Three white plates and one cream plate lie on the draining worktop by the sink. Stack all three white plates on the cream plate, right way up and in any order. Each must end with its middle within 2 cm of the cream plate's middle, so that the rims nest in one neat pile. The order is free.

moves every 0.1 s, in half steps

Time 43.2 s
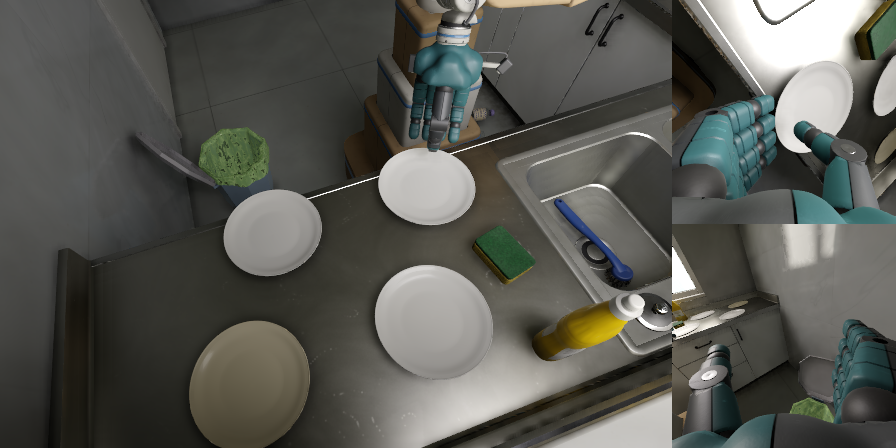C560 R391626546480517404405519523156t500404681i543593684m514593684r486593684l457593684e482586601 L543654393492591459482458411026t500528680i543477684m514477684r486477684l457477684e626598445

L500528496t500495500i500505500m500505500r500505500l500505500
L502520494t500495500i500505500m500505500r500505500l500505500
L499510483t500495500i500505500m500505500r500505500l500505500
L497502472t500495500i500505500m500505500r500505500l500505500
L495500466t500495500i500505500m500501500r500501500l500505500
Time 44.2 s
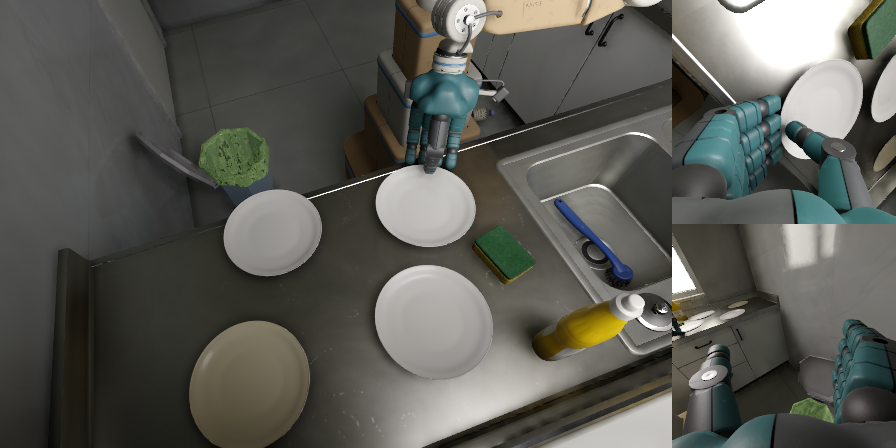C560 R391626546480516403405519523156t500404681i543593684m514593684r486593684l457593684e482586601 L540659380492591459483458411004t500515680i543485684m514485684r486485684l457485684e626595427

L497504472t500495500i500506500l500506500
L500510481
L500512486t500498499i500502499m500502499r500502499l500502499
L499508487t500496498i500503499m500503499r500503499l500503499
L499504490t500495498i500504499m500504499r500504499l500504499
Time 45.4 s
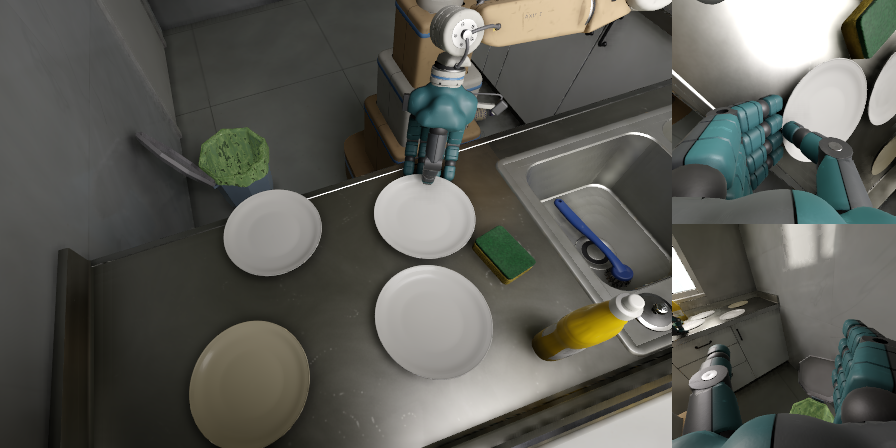C560 R391626546480517404405519523156t500404681i543593684m514593684r486593684l457593684e482586601 L539661375492591459483458411000t500511680i543488684m514487684r486487684l457488684e624594421

L504484498500500500500t500491496i500505498m500505498r500505498l500505498
L502470497
L502456494497500501500t500490495
L500442488
L497432482t500488495i500505498m500505498r500505498l500505498
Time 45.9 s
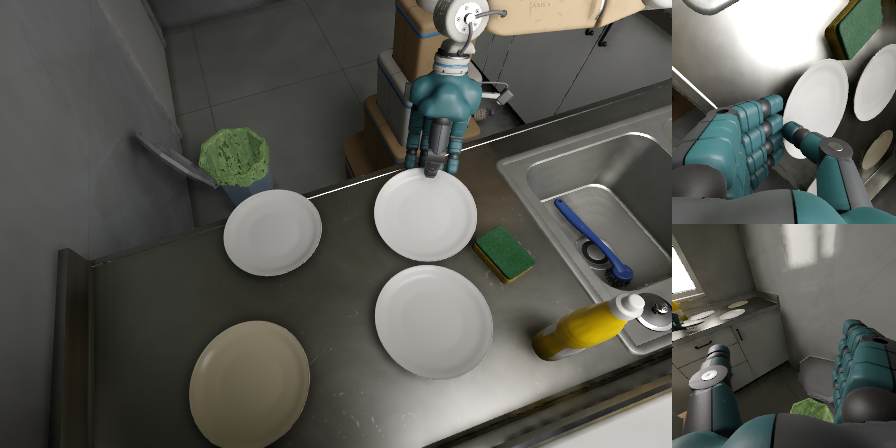C560 R391626546480517404405519523156t500404681i543593684m514593684r486593684l457593684e482586601 L539652373491590457483456412000t500510679i543488683m514488683r486488683l457488683e626588413

L495426471497500501500
L494420465
L495422463t500488495i500506498m500506498r500506498l500506498
L495428463497502501500
L497434467t500487493i500507497m500507497r500507497l500507497
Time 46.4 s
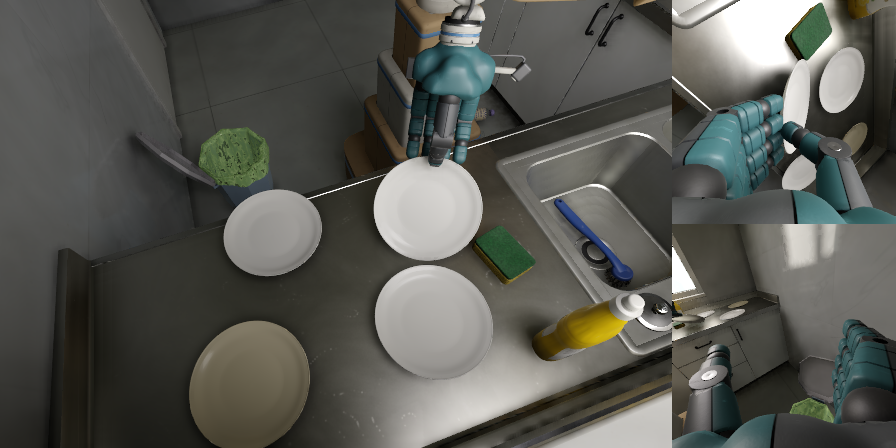C560 R391626546480517404405519523156t500404681i543593684m514593684r486593684l457593684e482586601 L537633364491589456483455413000t500509679i543488683m514488683r486488683l457489683e624561385

L497434472497500501500
L492438471t500485493m500508497r500508497
L485446467498502499500
L466452452498504499500t500490495m500505498r500505498
L447460442498506499500
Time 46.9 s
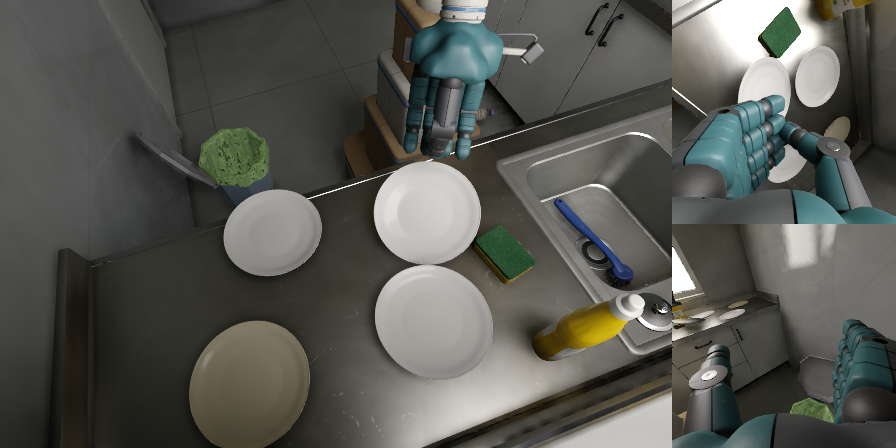C560 R391626546480517404405519523156t500404681i543593684m514593684r486593684l457593684e482586601 L532618354490589454482453413000t500505677i543491682m514491682r486491682l457491682e611524369

L435470435499508502500t500490495
L432478433499510502500t500489495
L428484430497510501500t500489494i500505498m500505498r500505498l500505498
L427488429497508501500t500488494
L425490428499508502500t500490495
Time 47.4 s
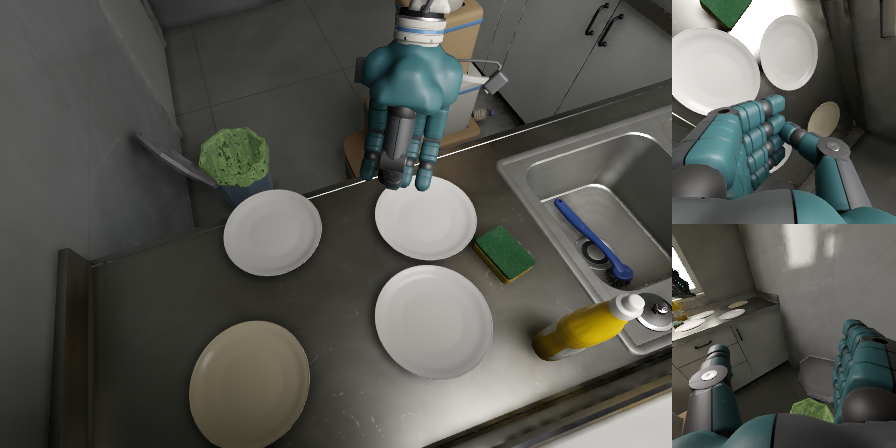C560 R391625546480517404405519524156t500404681i543593684m514593684r486593684l457593684e482586602 L512613335487589456475454415000t500505677i543491682m514491682r486491682l457491682e603548369

L424492430496510502500t500495497i500503499m500502499r500502499l500503499
L425496431496510502500t500501500i500501500m500499500r500499500l500501500
L427498429496508502500t500505502i500498501m500497501r500497501l500498501
L427500429496508502500
L427504429494508501500
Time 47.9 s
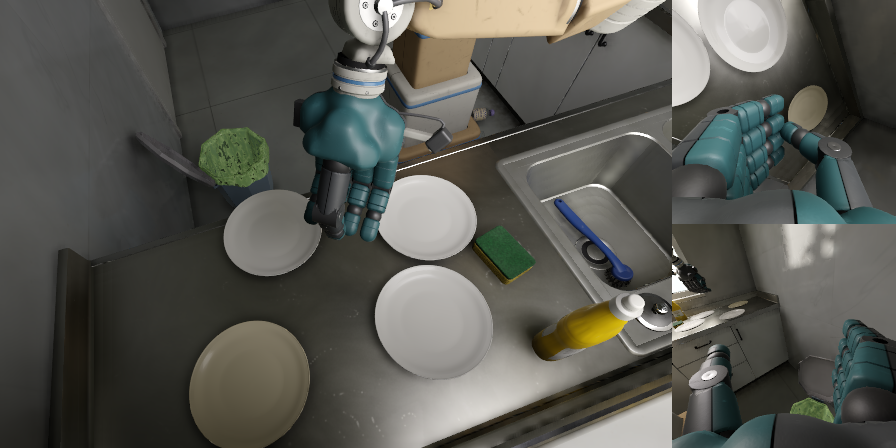C560 R391626546479517404405519524156t500404681i543593684m514593684r486593684l457593684e482586602 L491613315483589457468454417000t500509678i543489683m514489683r486489683l457489683e580565371

L429504433496508500500m500499500r500499500
L431500437497508501500t500493497i500504499m500503499r500503499l500504499
L436496440496508502500t500485492i500507497m500507497r500507497l500507497
L443496445494506501500t500481489i500509496m500509496r500509496l500509496
L452496453494506501500t500485492i500507497m500506497r500506497l500507497
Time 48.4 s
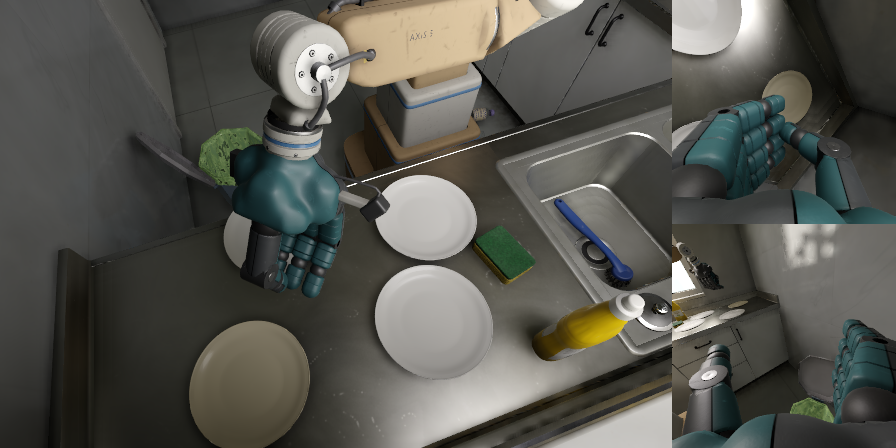C560 R391626546479517404405519524156t500404681i543593684m514593684r486593684l457593684e483586602 L472614297479588458463453420000t500506677i543491682m514491682r486491682l457491682e554565373

L458494461t500492496i500504499m500503499r500503499l500504499
L471494472497504501500t500497499i500501500m500501500r500501500l500501500
L479494482t500502501i500499501m500498501r500498501l500499501
L490496489t500505502i500498501m500497501r500497501l500498501
L496496495
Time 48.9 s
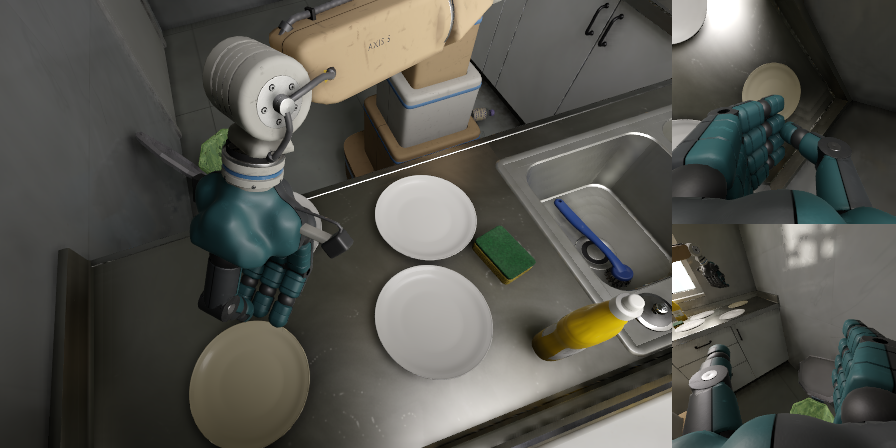C560 R391626546480517404405519523156t500404681i543593684m514593684r486593684l457593684e483586602 L464614289478588458460453421000t500508678i543490683m514490683r486490683l457490683e539558374

L500496500
Lt500498499i500502499m500500499r500500499l500502499
Lt500489495i500506498m500505498r500505498l500506498
Lt500481490i500509496m500508496r500508496l500509496
Lt500482491
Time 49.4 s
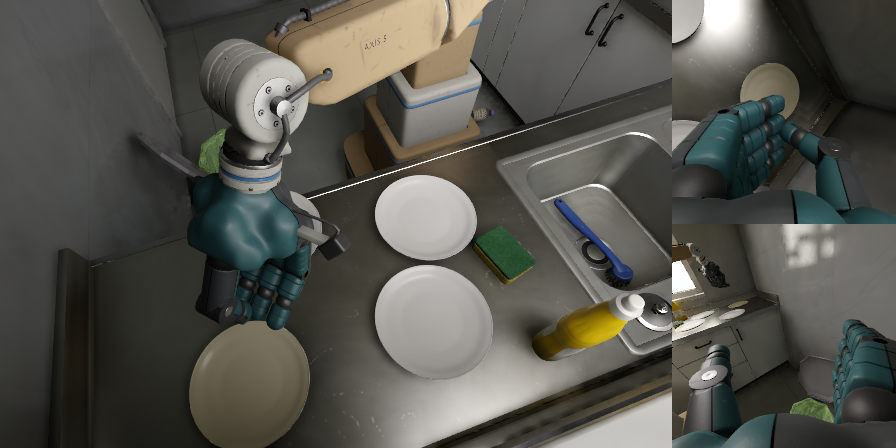C560 R391626546480517404405519523156t500404681i543593684m514593684r486593684l457593684e483586602 L463614289478588457460452422000t500506677i543491682m514491682r486491682l457491682e538558374

Lt500489494i500505498m500504498r500504498l500505498
L504494505t500495497i500503499m500501499r500501499l500502499
L505492508t500499500i500501500m500499500r500499500l500501500
Lt500505502i500498501m500497501r500497501l500498501
Lt500505502m500497501r500497501
hold
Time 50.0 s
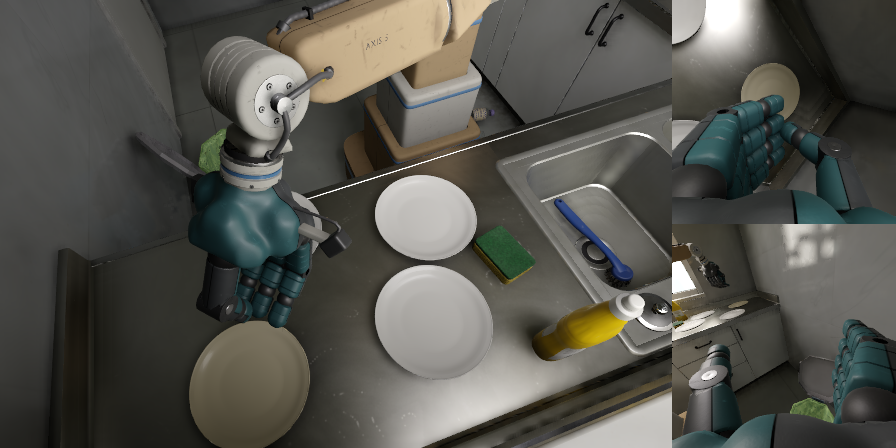C560 R391626546480517404405519523156t500404681i543593684m514593684r486593684l457593684e483586602 L463614289478588457460452422000t500509678i543489683m514489683r486489683l457489683e539559374

hold
L507498512t500498500i500501500m500500499r500500499l500501500
L515502521499498497500t500504500i500497500m500496500r500496500l500497500
L528508534499496494500t500514502i500489501m500488501r500488501l500489501
L538512548499494494500t500520502i500485501m500484501r500484501l500485501
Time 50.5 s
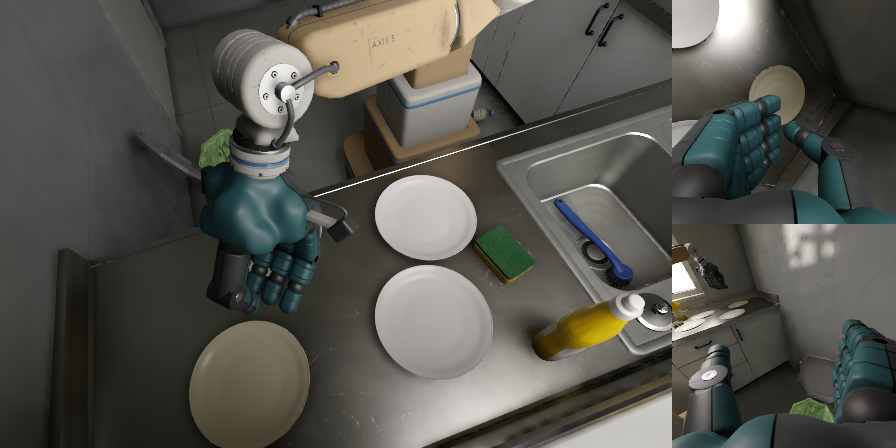C560 R391626546480517404405519523156t500404681i543593684m514593684r486593684l457593684e483586602 L467615294481588456461452421008t500516679i543482683m514482683r486482683l457482683e544562374

L552520564500492493500t500518501
L559526575501490491500t500511501m500494500r500494500
L563530580503488492500t500506500
L563530580503488495500m500499500r500499500
L565532580503486495500
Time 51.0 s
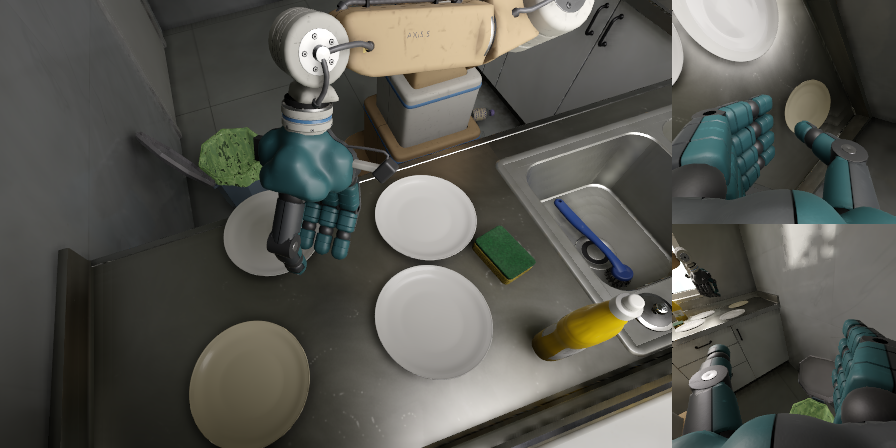C560 R391626546480517403405519523156t500404681i543593684m514593684r486593684l457593684e482586602 L482623315490589455466455418031t500530680i543473684m514473684r486473684l457473684e562575377

L566532578503486495500
L567528581502488497500
L567524581501490498500
L566522583500490500500
L566520583499490502500
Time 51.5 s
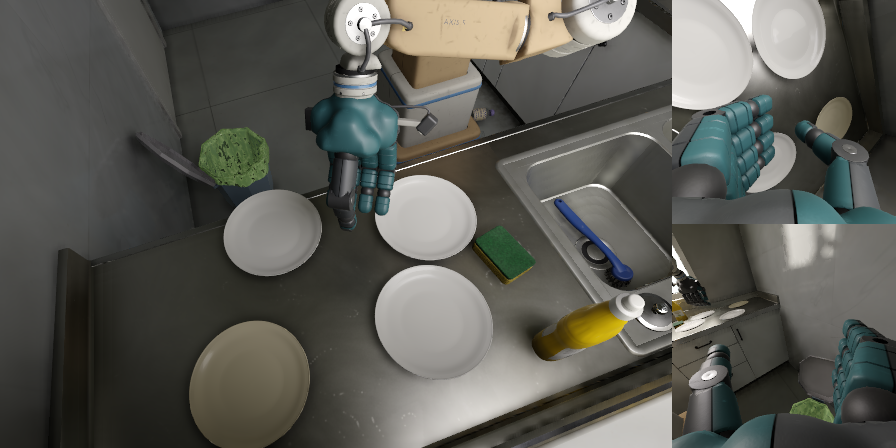C560 R391626546480517403405519523156t500404681i543593684m514593684r486593684l457593684e482586602 L500631336496589454474454415031t500530680i543473684m514473684r486473684l457473684e581583383

L565516584498490503500
L567514585498492503500
L567516581498490503500
L568520579501488506500
L569528575503488507500
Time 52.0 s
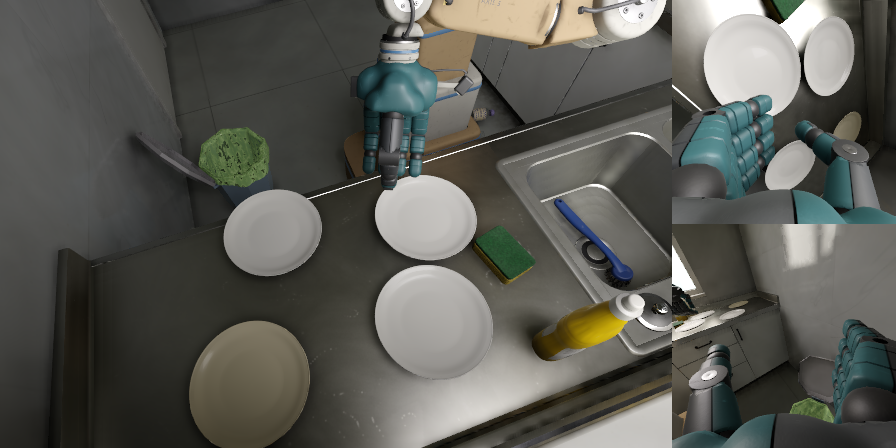C560 R391626546480517403405519523156t500404681i543593684m514593684r486593684l457593684e482586602 L517635359495587452484452414031t500530680i543473684m514473684r486473684l457473684e600589394

L567536569504488505500
L566546561507486504500
L561550553508486503500
L549544538506488502500
L538536529507490500500
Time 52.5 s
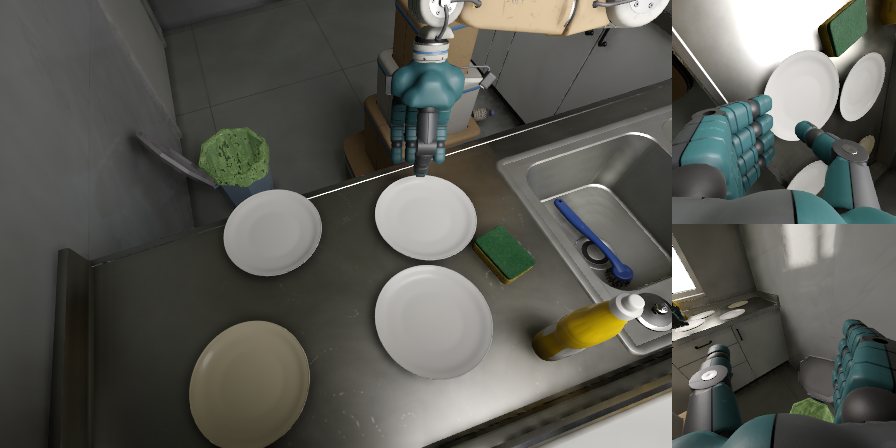C560 R391626546480517404405519523156t500404681i543593684m514593684r486593684l457593684e482586601 L532648373498590456496456410032t500530680i543473684m514473684r486473684l457473684e615595412

L526524519506492499500
L517514511
L508506505
hold
L503498499
hold
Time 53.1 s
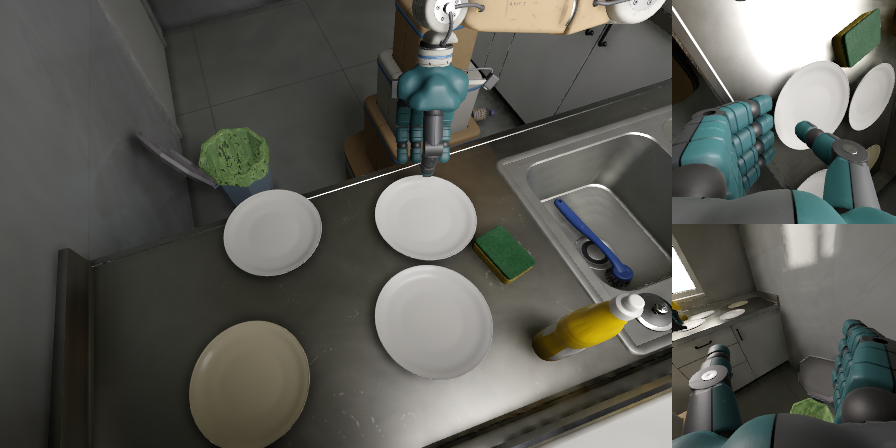C560 R391626546480517404405519523156t500404681i543593684m514593684r486593684l457593684e482586601 L535651375499590457498457410032t500530680i543473684m514473684r486473684l457473684e617597417

hold
hold
L501498498
L500500496
hold
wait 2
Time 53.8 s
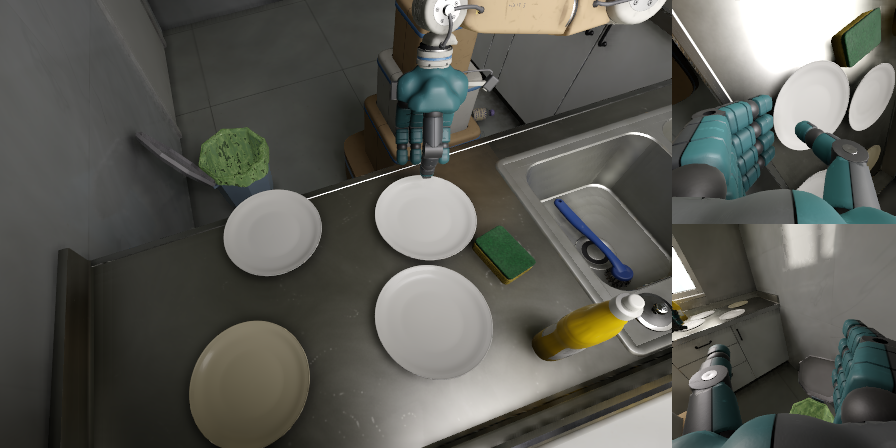C560 R391626546480517404405519523156t500404681i543593684m514593684r486593684l457593684e482586601 L535651375499590457498457410032t500530680i543473684m514473684r486473684l457473684e617596417

L501508503502498501500t500496500i500505500m500505500r500505500l500505500
L500518504t500495500i500506500m500506500r500506500l500506500
L499528502t500495500
L501534498t500495500i500506500m500506500r500506500l500506500
L501534498t500495500i500506500m500506500r500506500l500506500
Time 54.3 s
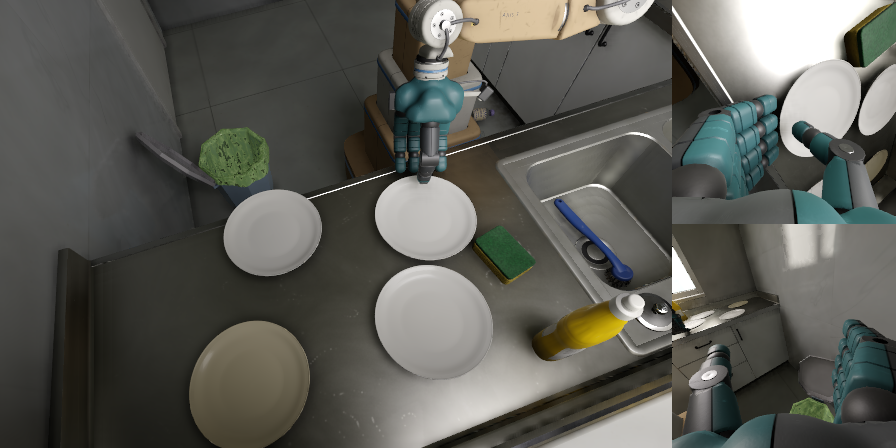C560 R391626546480517404405519523156t500404681i543593684m514593684r486593684l457593684e482586601 L535658375500591458499458409019t500525680i543481684m514481684r486481684l457481684e615599421

L502528497t500495500i500506500m500506500r500506500l500506500
L503520495t500495500i500506500m500506500r500506500l500506500
L503510492t500495500i500506500m500506500r500506500l500506500
L504508490t500495500i500505500m500505500r500505500l500505500
L502508489t500495500i500504500m500504500r500504500l500504500
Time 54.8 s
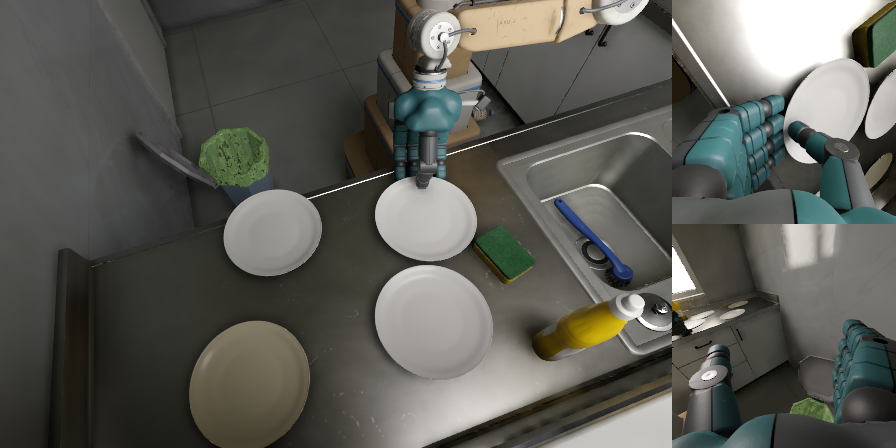C560 R391626546480516404405519523156t500404681i543593684m514593684r486593684l457593684e482586601 L535662374500591458499458409003t500519680i543491683m514491683r486491683l457491683e615600423

L503508492t500495500i500503500m500498500r500498500l500503500
L503508495t500496498i500499500m500499500r500499500l500499500
L503508495t500488495i500503499m500503499r500503499l500503499
Lt500480490i500507497m500507497r500507497l500507497
Lt500478489i500508497m500508497r500508497l500508497
hold
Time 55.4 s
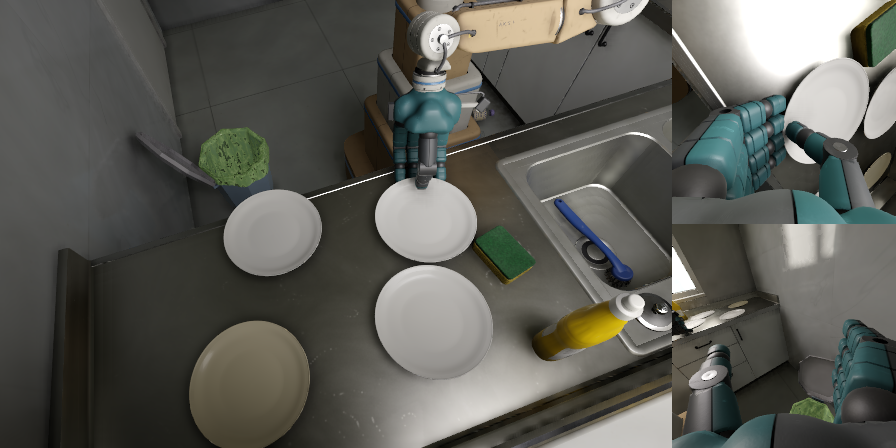C560 R391626546480517404405519523156t500404681i543593684m514593684r486593684l457593684e482586601 L534662373500590457499457410000t500516679i543492682m514492682r486492682l457492682e614600422

L504506498i500508497m500508497r500508497
L504500498t500480491
L505492496
L504476493502498501500
L503462492t500482492m500509496r500509496
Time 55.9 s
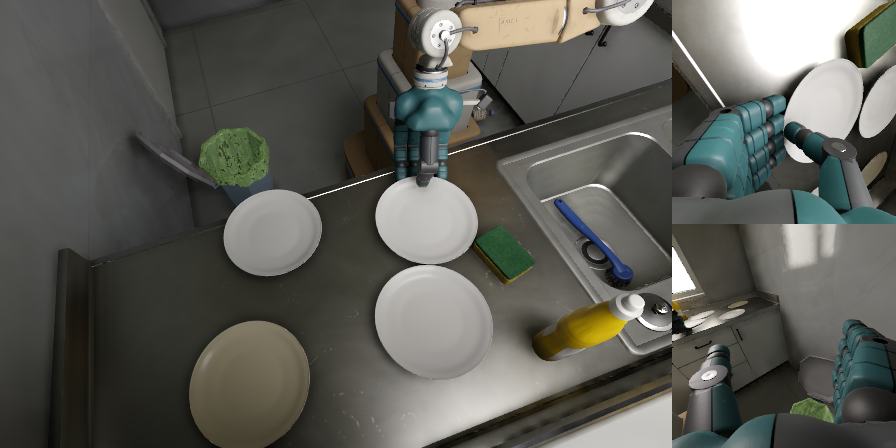C560 R391626546480517404405519523156t500404681i543593684m514593684r486593684l457593684e482586601 L535659373499590457500457410000t500513678i543492683m514492683r486492683l457492683e615599421

L503450492500500500500
L503440495m500510495r500510495l500508496
L503428495499500502500
L503418492497500501500
L502414485
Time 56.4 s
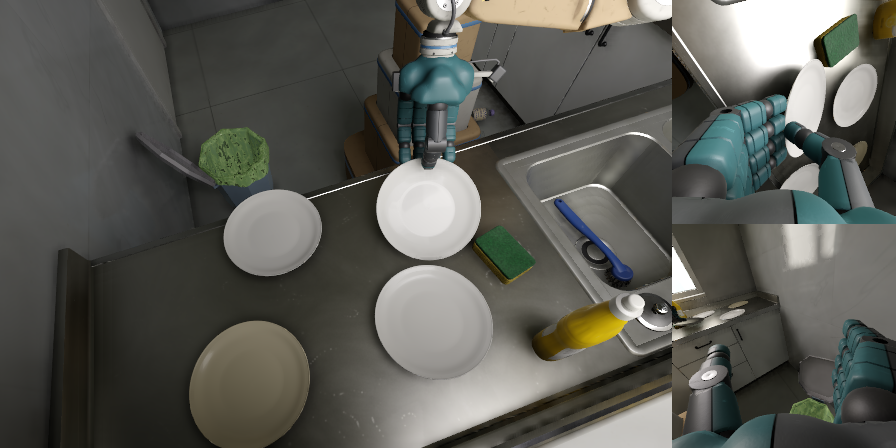C560 R391626546480516403405519523156t500404681i543593684m514593684r486593684l457593684e482586601 L535641371499590456500456410000t500513678i543493682m514493682r486493682l457493682e618590406

L502412482497500501500
L503408481496500500500
L500412481
L486422470496502500500
L471438456497506501500
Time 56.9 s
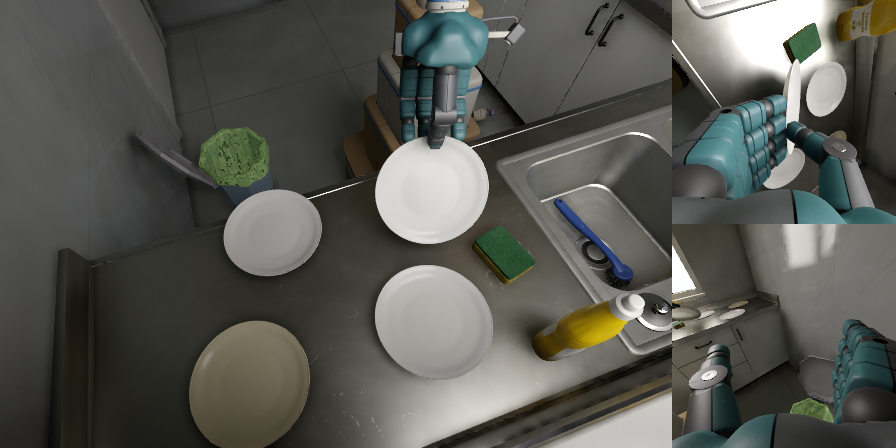C560 R391626546480517404405519523156t500404681i543593684m514593684r486593684l457593684e482586601 L533620364499589454498454411000t500515679i543493682m514493682r486493682l457493682e615560379

L454452442497510501500
L439464435497512501500
L432476428497512501500
L431482425497514501500
L430484424497514501500
